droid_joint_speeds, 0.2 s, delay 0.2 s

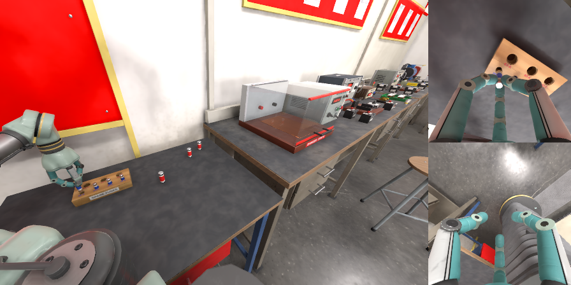R joints 135 42 -126 118 -88 87 38, 422 -207 960, 0 -1 -100, -100 3 0, 50, tips 0 -33 146, 29 16 147, -28 17 147. L joints 89 123 -79 87 -134 125 -38, 76 732 889, 0 0 -100, 74 67 0, 8, tips 0 12 146, 11 -6 146, -10 -5 146. Torso joints 246. Base. Head 40 30. Camera 101 69 1307, 66 55 -51, 64 -77 0

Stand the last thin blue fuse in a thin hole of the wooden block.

[0.00, 0.00, 0.00, 0.00, 0.00, 0.00, 0.00, 0.65, 0.000, 0.000, 0.000, 0.000, 0.000, 0.000, 0.000, 0.000, 0.000, 0.06, 0.00, -0.08, 0.02, 0.01, -0.06, 0.04, 0.96, 0.000, 0.000, 0.000, 0.000, 0.000, 0.000, 0.000, 0.000, 0.000, 0.000, 0.000, 0.000, 0.00, 0.00, 0.00]
